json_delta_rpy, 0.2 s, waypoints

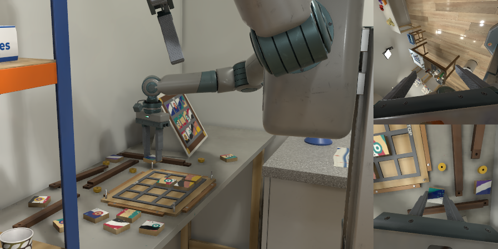R 581 -512 41, 0 0 -100, 90 -43 0, 49. L 274 260 519, -42 65 -64, -1 -70 -71, 128. Base. Camera 35 999 539, 26 -94 -23, -96 -27 1

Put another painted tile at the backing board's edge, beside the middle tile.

{"right": {"position": {"x": -12.6, "y": 41.8, "z": 32.6}, "rotation": {"roll": 0.1, "pitch": 0.0, "yaw": 24.5}, "grip": 0.30}, "left": {"position": {"x": -0.5, "y": 0.5, "z": 0.0}, "rotation": {"roll": -0.1, "pitch": 0.0, "yaw": 0.0}}, "base": {"forward": 0.0, "left": -0.1, "turn_left": 0.0}}
